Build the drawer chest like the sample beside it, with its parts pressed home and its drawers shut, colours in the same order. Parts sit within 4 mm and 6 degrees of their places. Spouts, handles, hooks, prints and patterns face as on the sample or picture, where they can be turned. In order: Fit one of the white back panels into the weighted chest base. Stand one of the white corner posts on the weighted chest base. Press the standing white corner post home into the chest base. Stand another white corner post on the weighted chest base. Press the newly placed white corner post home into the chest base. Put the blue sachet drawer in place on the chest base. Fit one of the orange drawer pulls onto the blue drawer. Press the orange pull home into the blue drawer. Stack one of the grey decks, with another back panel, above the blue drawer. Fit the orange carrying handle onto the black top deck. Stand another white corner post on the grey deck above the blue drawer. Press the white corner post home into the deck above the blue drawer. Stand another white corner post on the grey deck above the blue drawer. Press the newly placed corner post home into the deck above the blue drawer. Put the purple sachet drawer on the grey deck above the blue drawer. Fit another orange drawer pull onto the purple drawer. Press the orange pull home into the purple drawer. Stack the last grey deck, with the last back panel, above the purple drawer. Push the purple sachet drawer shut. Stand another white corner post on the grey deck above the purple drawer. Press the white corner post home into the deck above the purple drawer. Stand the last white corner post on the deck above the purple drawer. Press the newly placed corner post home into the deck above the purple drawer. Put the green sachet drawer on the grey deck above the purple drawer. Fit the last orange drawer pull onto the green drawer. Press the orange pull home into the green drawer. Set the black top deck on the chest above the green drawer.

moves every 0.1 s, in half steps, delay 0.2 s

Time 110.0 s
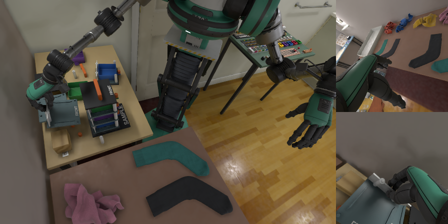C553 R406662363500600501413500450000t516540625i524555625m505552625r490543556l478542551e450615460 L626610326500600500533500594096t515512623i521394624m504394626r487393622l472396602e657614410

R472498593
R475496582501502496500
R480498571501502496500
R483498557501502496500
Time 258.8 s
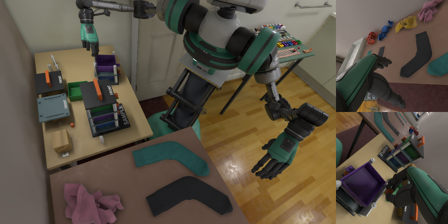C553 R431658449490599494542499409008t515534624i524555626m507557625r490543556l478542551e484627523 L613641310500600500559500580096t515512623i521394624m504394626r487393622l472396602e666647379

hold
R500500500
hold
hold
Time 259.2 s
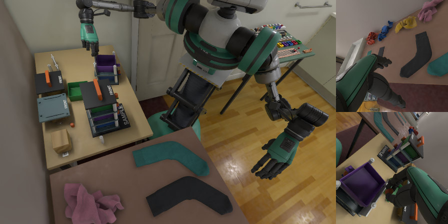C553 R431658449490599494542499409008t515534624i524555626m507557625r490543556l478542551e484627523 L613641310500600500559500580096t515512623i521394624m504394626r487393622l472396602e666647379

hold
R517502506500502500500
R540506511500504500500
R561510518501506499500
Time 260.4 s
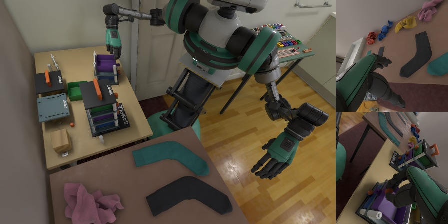C553 R460666457490599496534500406007t515534624i524556626m506558625r490543556l478542551e513640532 L613641310500600500559500580096t515512623i521394624m504394626r487393622l472396602e666647379

R500508500
hold
hold
R500500500496500499500
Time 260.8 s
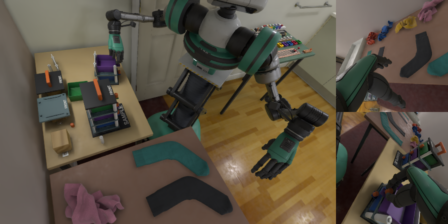C553 R460671457491600497534500406007t515534624i524556626m507557625r490543556l478542551e514641532 L613641310500600500559500580096t515512623i521394624m504394626r487393622l472396602e666647379

R501502501494500497500
R501504501496500499500
R500506500
R500508500
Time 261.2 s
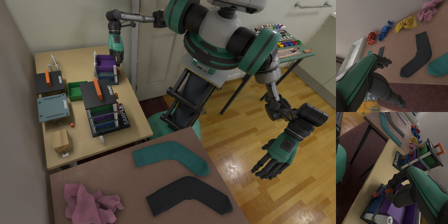C553 R461671457492600494534497406007t515534624i524556626m507557625r490543556l478542551e515642532 L613641310500600500559500580096t515512623i521394624m504394626r487393622l472396602e666647379

R500510500
R500508500
R501506501
R501504501
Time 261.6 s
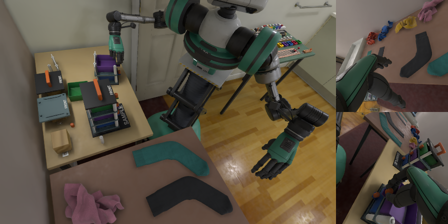C553 R461673457492600494534497406007t515534624i524556626m507557625r490543556l478542551e515642532 L613641310500600500559500580096t515512623i521394624m504394626r487393622l472396602e666647379

hold
hold
hold
R500498500t501508498i499496499m499496499
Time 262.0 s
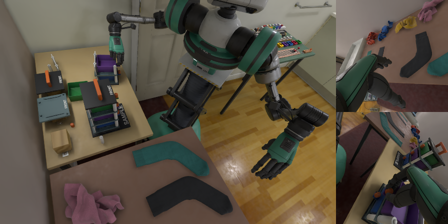C553 R461674457492599494534497406007t515534624i524556626m507557625r490543556l478542551e516642532 L613641310500600500559500580096t515512623i521394624m504394626r487393622l472396602e666647379

R500496500t499500500i500499500m500499500
Rt500499500i500501500m500501500
Rt500499500i500502500m500502500
Rt500499500i500503500
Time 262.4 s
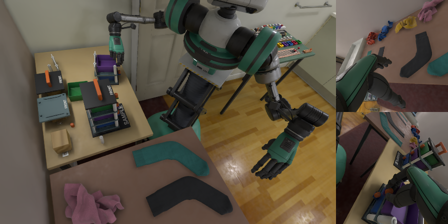C553 R461673457492599494534497406009t515533625i525556626m506558626r490543556l478542551e516642532 L613641310500600500559500580096t515512623i521394624m504394626r487393622l472396602e666647379

Rt500498500i500503500m500503500
R500498500t500492499i499511499m500509499r500498503l500499503
R500494500t500487499i499515499m500513499r500497504
R500478500t500483500i499518500m500516500r500498507l501498506
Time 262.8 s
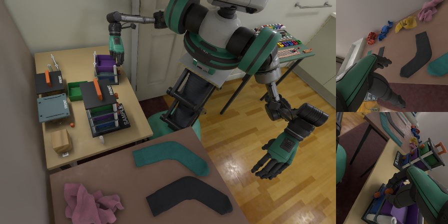C553 R461673457492599494534497406015t515531624i525560626m506561626r490543556l478542551e516642532 L613641310500600500559500580096t515512623i521394624m504394626r487393622l472396602e666647379

R499460501500504500500t500484500i500516500m500516500l501499503
R493452504504514499500t500490500r500500504
R490452507506526497500t500496500m500505500l500500502
R487462507508532497500r500500502
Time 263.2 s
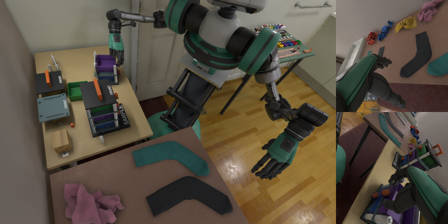C553 R461667457492600494531497405054t515512624i524581626m506581625r490540563l479540556e514641532 L613641310500600500559500580096t515512623i521394624m504394626r487393622l472396602e666647379

R487474507510534496500r500500502
R484482504510536496500l500500502
R483488503507536496500
R484492499507536496500e492490506
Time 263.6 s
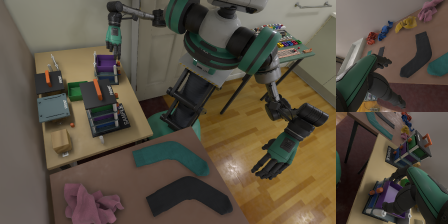C553 R458660459495600503508503400058t515510624i524584625m506583625r490540566l478540558e512640533 L613641310500600500559500580096t515512623i521394624m504394626r487393622l472396602e666647379

R486494497507536496500
R484496493507536496500
R484498490507536496500
R484502487507536496500
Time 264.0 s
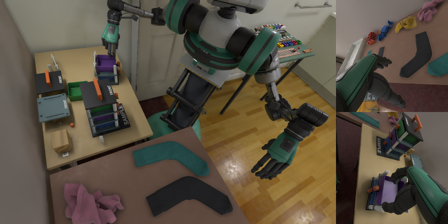C553 R455659459500600509481509402058t515510624i524584625m506583625r490540566l478540559e510638533 L613641310500600500559500580096t515512623i521394624m504394626r487393622l472396602e666647379

R486504486506536497500
R487504487504536496500
R489504489504536496500
R490504490504538496500
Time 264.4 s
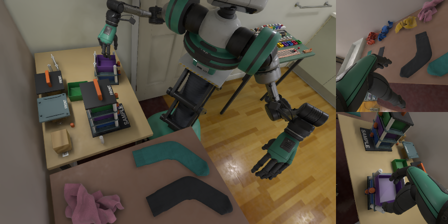C553 R452659456506599513456515411058t515510624i524584625m506583625r490540566l478540559e506636533 L613641310500600500559500580096t515512623i521394624m504394626r487393622l472396602e666647379

R493504490504536496500
R494502494504536496500
R496500496504536496500
R499500499503536494500
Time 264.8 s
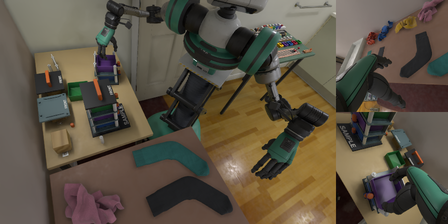C553 R450660454514598514435520427058t515510624i524584625m506583625r490540566l478540559e502635531 L613641310500600500559500580096t515512623i521394624m504394626r487393622l472396602e666647379

R500500500503536494500e486490497
R501500501503536494500
R503500503503536494500
R504504504503536494500
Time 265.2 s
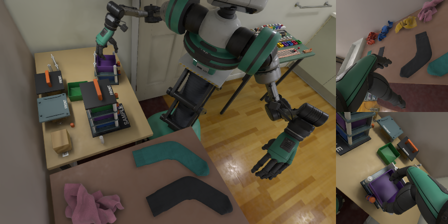C553 R450660454521597512418524448058t515510624i524584625m506583625r490540566l478540559e499634531 L613641310500600500559500580096t515512623i521394624m504394626r487393622l472396602e666647379

R504510504503536494500
R503526503501532496500
R504544501501526496500
R503550503
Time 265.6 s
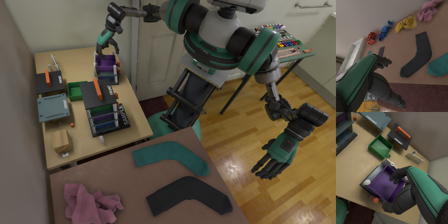C553 R451662455528596507409529472058t515510624i524584625m506583625r490540566l478540559e498634530 L613641310500600500559500580096t515512623i521394624m504394626r487393622l472396602e666647379

R501542501500504500500
R500524500
hold
R500502500
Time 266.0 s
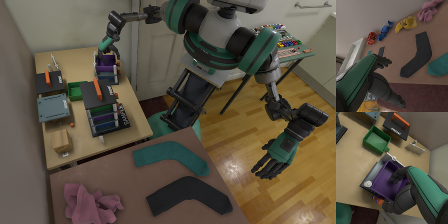C553 R452671455530595505407530480058t515510624i524584625m506583625r490540566l478540559e501636530 L613641310500600500559500580096t515512623i521394624m504394626r487393622l472396602e666647379

hold
hold
R500504500501500499500
R500508500
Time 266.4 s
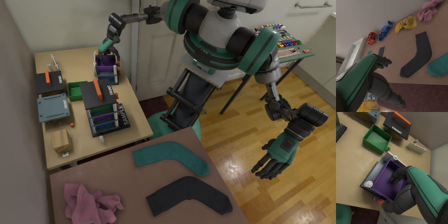C553 R452672455530595505407530480058t515510624i524584625m506583625r490540566l478540559e501636530 L613641310500600500559500580096t515512623i521394624m504394626r487393622l472396602e666647379

R500512500503500500500e497494503
R501514501e499492504
R501516501501500499500
R501520501
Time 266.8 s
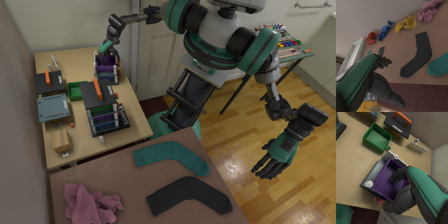C553 R452674455530595506407531481059t515510624i524584625m506583625r490540566l478540559e500635531 L613641310500600500559500580096t515512623i521394624m504394626r487393622l472396602e666647379

R503526503
R504532504501500499500t501504501i500501500
R507536504501500496500t501506501
R507536504
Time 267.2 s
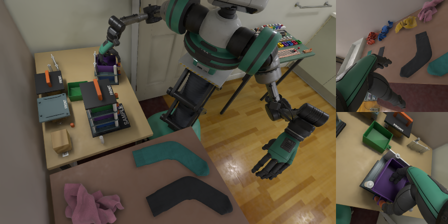C553 R451675455530595506407531481062t514506624i524582625m506583625r490540566l478540559e500635530 L613641310500600500559500580096t515512623i521394624m504394626r487393622l472396602e666647379

Rt502509501i500503501m500502500
Rt503510501i500504501
R508536506t503511501
Rt503512502i501505501m500502501
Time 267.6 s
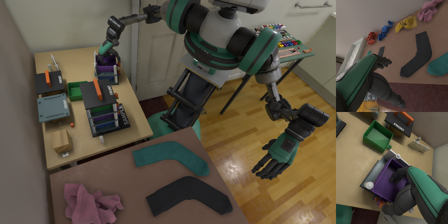C553 R451675454532595506407532481062t513505624i523581625m506582625r490540566l478540559e499635530 L613641310500600500559500580096t515512623i521394624m504394626r487393622l472396602e666647379

R507534507t503506502i501499501m500498501
R506522506501500501500t502503500i501496500m500492500
R504510504t501500500i500495500m500489500
R504502501500500503500t501499500i500495500m500495500
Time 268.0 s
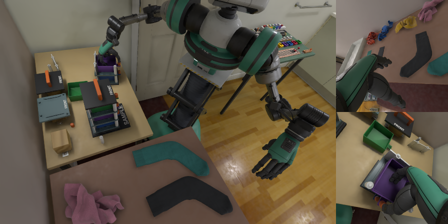C553 R451675455532595506407532481061t514505624i523581626m506582626r490540566l478540559e499635530 L613641310500600500559500580096t515512623i521394624m504394626r487393622l472396602e666647379

R503494500i500495500m500496500
R501490501t501508501i500499500
R500486500t501523499i499493499m500492498r500500498l501500498
R497472500499498501500t503538493i498485496m500485494r500500497
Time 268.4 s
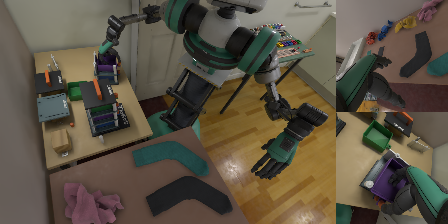C553 R452674455531595506407532481054t515504624i524574625m506573625r490540566l478540559e500635530 L613641310500600500559500580096t515512623i521394624m504394626r487393622l472396602e666647379

R493458501500498503500t504545485i498477494m499480492r500500497l501500497
R473444510500498506500t499497501i501505502m500507503r500500502l500500501
R448438518499496507500t498489503r500500502
R426442528497494508500t497482504i502515503m501514505e480486494
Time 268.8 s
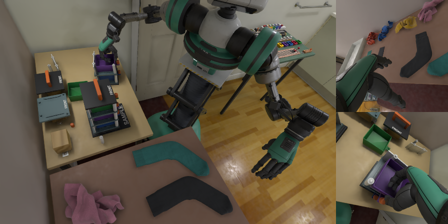C553 R451667455530595507407530480005t517535621i522556621m506556619r490540563l479540557e498634530 L613641310500600500559500580096t515512623i521394624m504394626r487393622l472396602e666647379

R417446533497492511500t498490501r500500501l500500501e480482497
R411458535497490514500t500499500e483486497
R408474535497488517500e489492497
R405494535496488518500t501503500e496498499
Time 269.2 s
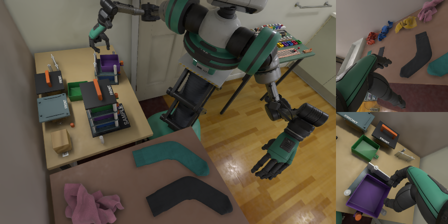C553 R435655461522597506406523474039t514518625i524572625m506572626r490540566l479540559e494631529 L612641310500600500559500580096t515512623i521394624m504394626r487393622l472396602e666647379

R402512533494488520500e499502499
R404528528493486521500t500501500e499506496
R404538523492486523500e496506493
R407542511490486521500
